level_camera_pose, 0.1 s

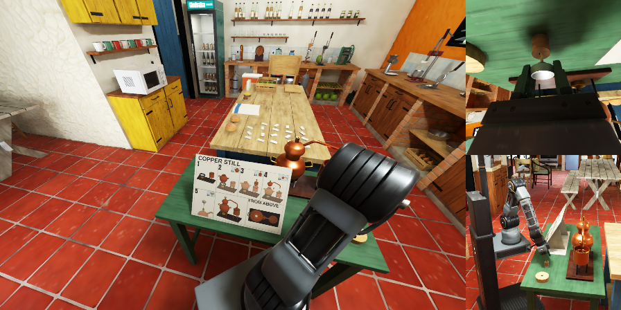R 373 635 356, 7 92 38, -99 1 16, 34. Base. Camera 1483, 0 63 78, 100 0 0
R593659339507592538401501516034 B500500500

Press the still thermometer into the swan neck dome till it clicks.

R593649339507592538401501516024
